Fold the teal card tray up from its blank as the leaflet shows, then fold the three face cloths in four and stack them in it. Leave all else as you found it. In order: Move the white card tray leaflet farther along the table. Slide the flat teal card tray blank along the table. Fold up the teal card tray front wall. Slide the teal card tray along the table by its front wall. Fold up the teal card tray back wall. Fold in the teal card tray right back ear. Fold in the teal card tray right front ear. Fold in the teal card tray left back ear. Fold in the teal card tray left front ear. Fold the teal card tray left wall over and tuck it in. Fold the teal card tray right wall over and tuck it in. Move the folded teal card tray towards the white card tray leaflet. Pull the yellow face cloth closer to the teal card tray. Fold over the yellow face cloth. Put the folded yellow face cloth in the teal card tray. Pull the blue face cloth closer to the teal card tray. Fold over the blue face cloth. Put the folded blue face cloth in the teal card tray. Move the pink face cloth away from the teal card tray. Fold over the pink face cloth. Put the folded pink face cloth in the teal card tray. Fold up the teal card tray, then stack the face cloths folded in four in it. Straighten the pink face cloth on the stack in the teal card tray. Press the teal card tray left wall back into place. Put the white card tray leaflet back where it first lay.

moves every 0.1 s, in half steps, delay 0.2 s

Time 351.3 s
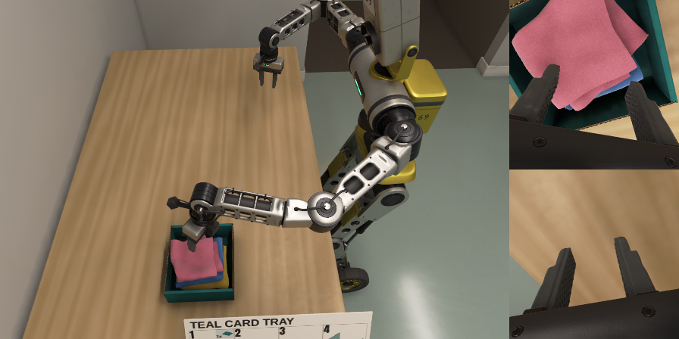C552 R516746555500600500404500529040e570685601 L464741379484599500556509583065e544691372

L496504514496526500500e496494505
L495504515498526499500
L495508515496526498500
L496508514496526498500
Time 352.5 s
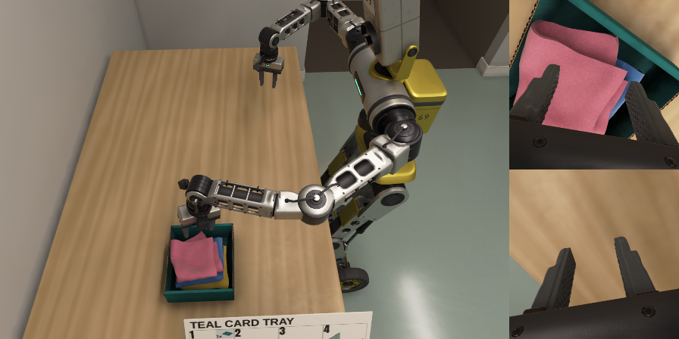C552 R516746555500600500404500529040e570685601 L461748388487599500593512534065e540693378

L496518514496526498500
L497516512496522498500
L498514510498518499500
L498510508498514499500
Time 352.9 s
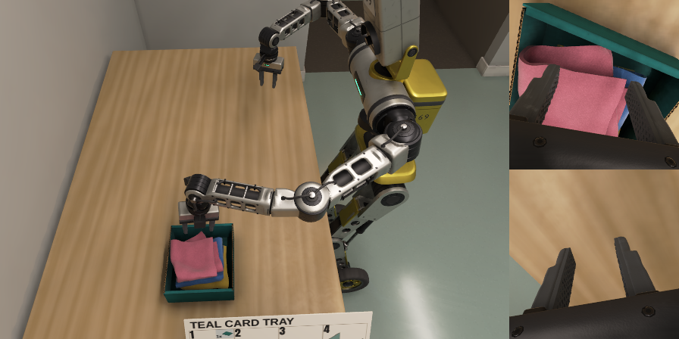C552 R516746555500600500404500529040e570685601 L461751391488599499598512515065e538694381

L500506504498510499500
L501504503
L499502502
hold
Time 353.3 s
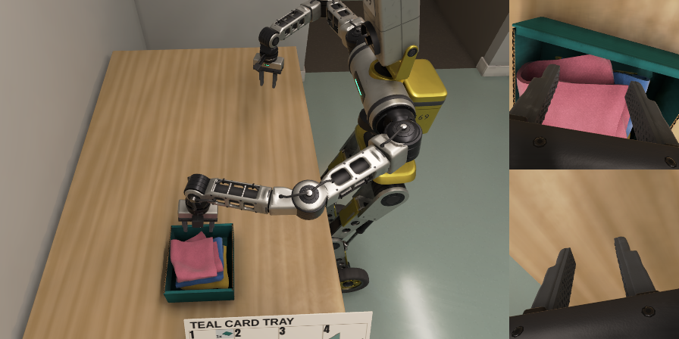C552 R516746555500600500404500529040e570685601 L460753393489599499599511505065e538695382

hold
L500500500500500500496
L500504500
L499510502
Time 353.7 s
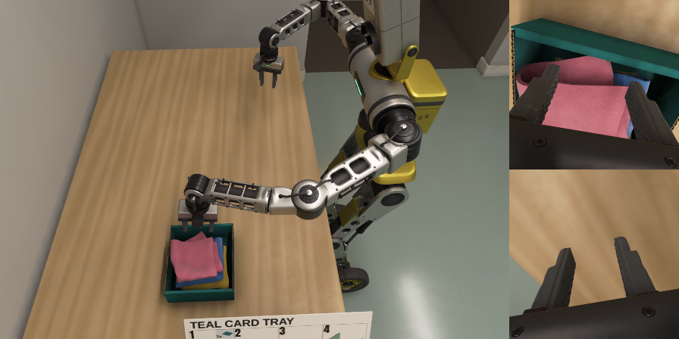C552 R516746555500600500404500529040e570685601 L460754393489599499599511505065e537695382

L499512502
L499510502
L498510499
L498512499
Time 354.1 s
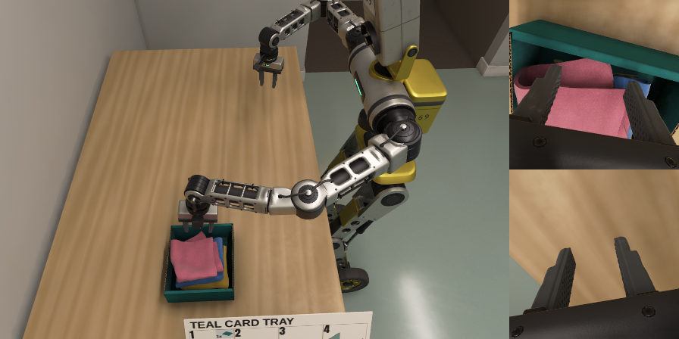C552 R516746555500600500404500529040e570685601 L460756393489599499599511505061e537696383

L500512500
L499510502
L499510502
L500512500
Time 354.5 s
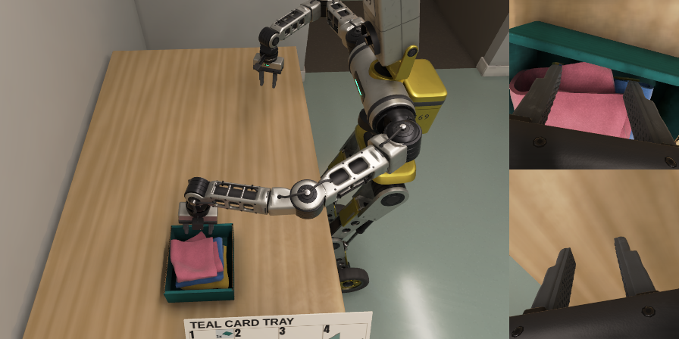C552 R516746555500600500404500529040e570685601 L460758394489599499599511505061e537697384

L500512500
L500510500
L499510502
L499512502
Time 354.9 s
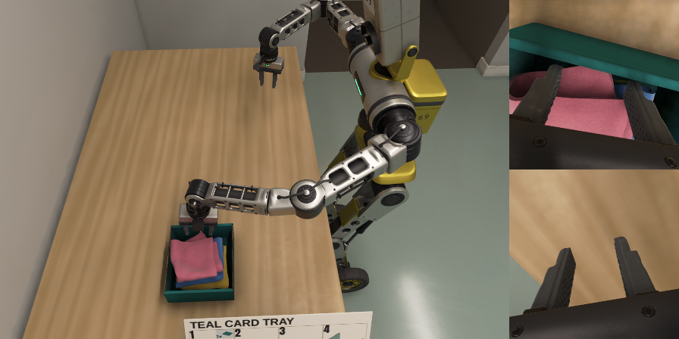C552 R516746555500600500404500529040e570685601 L460761394489599499599511505061e537698385

L500512500
L498510499
L498510499
L500512500
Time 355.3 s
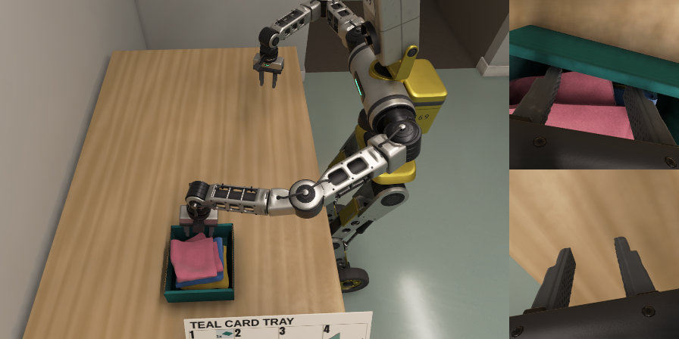C552 R516746555500600500404500529040e570685601 L460763394489599499599511505061e537699386

L502512501
L500510500
L500510500
L500512500
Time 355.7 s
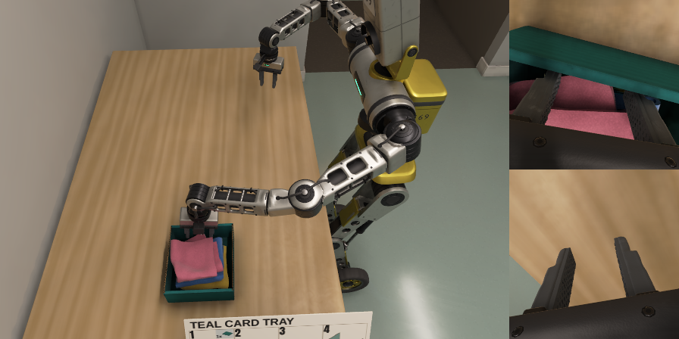C552 R516746555500600500404500529040e570685601 L460766394489599499599511505061e537700387

L500512500
L499508502
hold
hold
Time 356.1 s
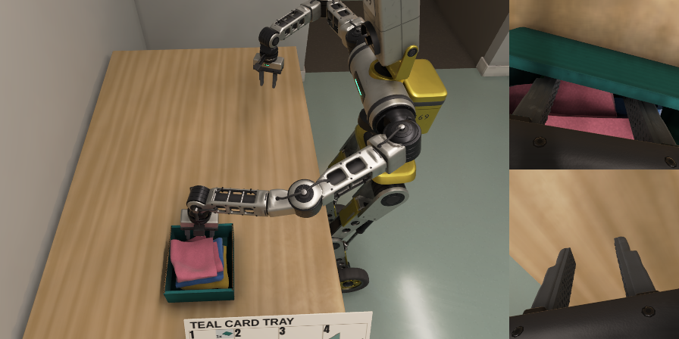C552 R516746555500600500404500529040e570685601 L460768394489599499599511505061e536701387

hold
hold
L501500498501500498494
hold
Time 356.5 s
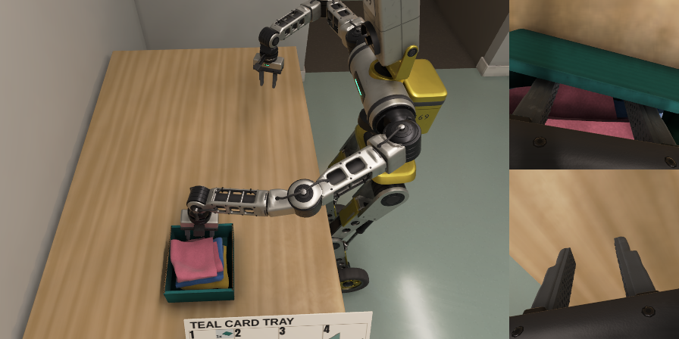C552 R516746555500600500404500529040e570685601 L460768394489599499599511505061e536701388

L499498502502500501494
hold
L500500500500500500494
hold
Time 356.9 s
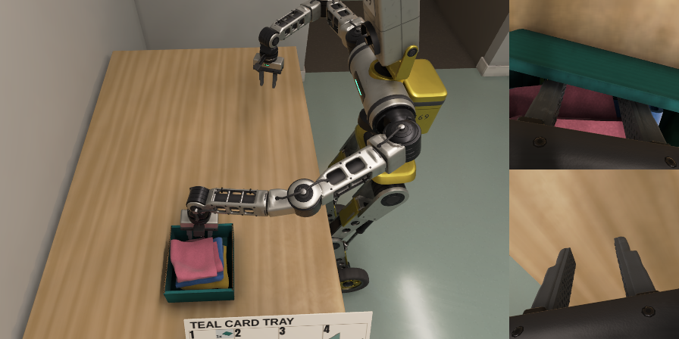C552 R516746555500600500404500529040e570685601 L460768394489599500599511505049e536701388

L498500499500500500494
hold
L500500500500500500494
hold
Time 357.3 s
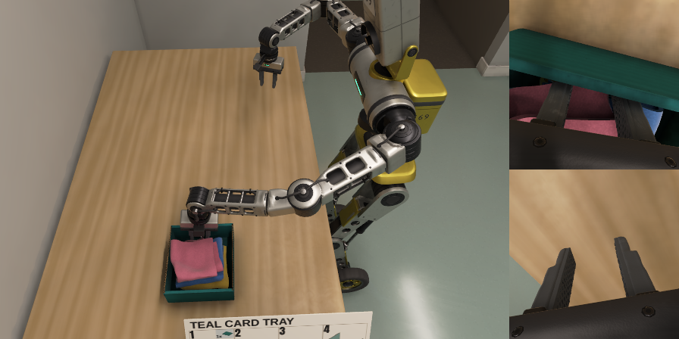C552 R516746555500600500404500529040e570685601 L459768394489599500599511505037e536701388

L500500500500500500494
hold
L500500500500500500494
hold
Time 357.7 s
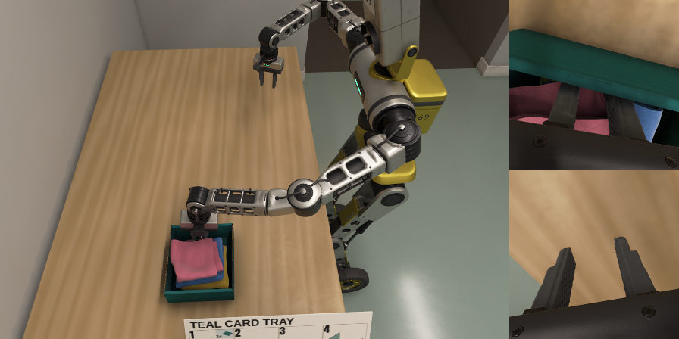C552 R516746555500600500404500529040e570685601 L459768394489599500599511505025e536701388

L500500500500500500494
hold
L500500500500500500495
hold
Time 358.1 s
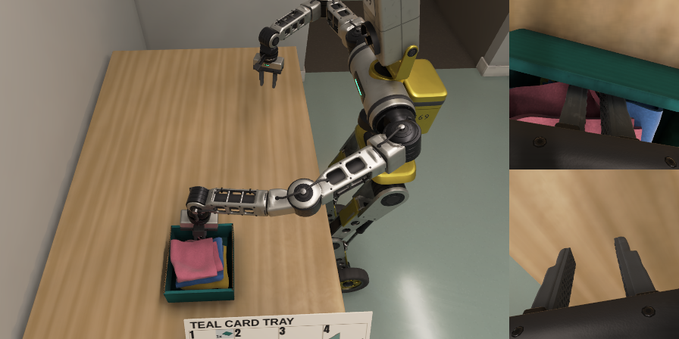C552 R516746555500600500404500529040e570685601 L459768394489599500599511505013e536701388

L500500500500500500497
hold
hold
hold
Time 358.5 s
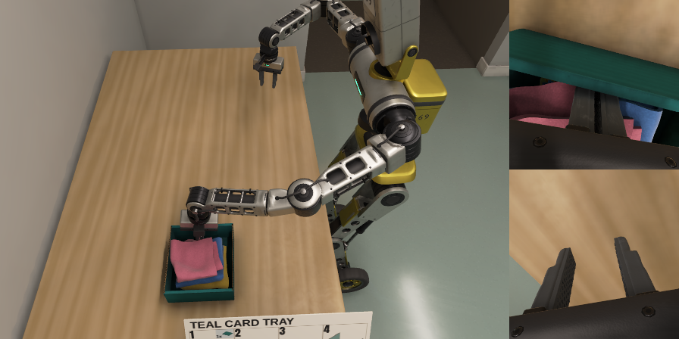C552 R516746555500600500404500529040e570685601 L459768394489599500599511505003e536701388

L500500500500500500497
hold
hold
L500500500500500500504
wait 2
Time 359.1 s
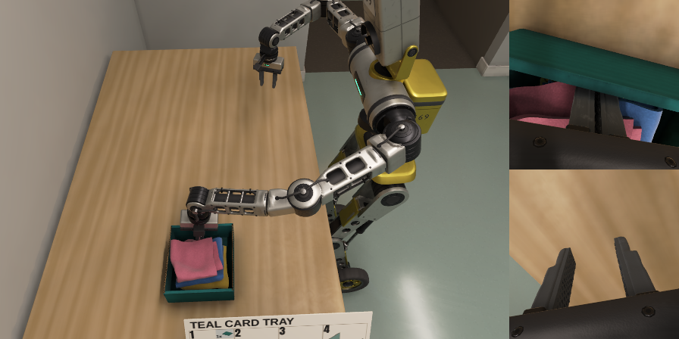C552 R516746555500600500404500529040e570685601 L459768394489599500599511505002e536701388

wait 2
L503498499500500500490
L504496500
L507492499498498499500
L509490500e505490485
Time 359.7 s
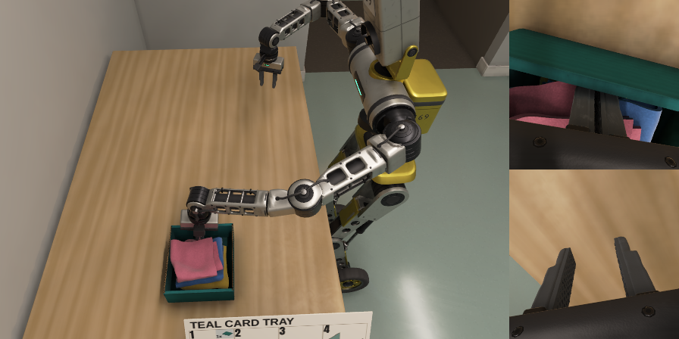C552 R516746555500600500404500529040e570685601 L460768394489599500599511505002e537701387

L513490502
L515492501
L517496501499500497500
L517496501500500496500
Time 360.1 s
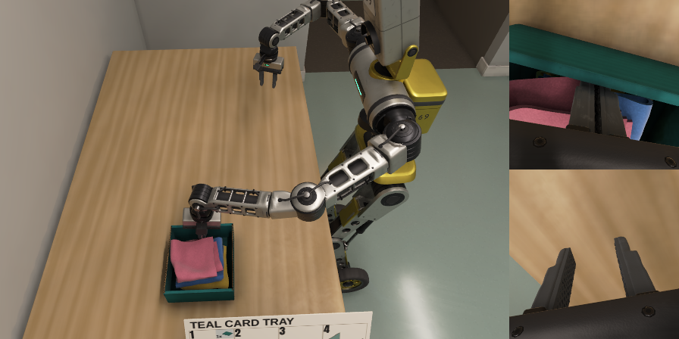C552 R516746555500600500404500529040e570685601 L463765394489599499599511506002e539700383

L517496501
L518496500
L518498500
L518498500
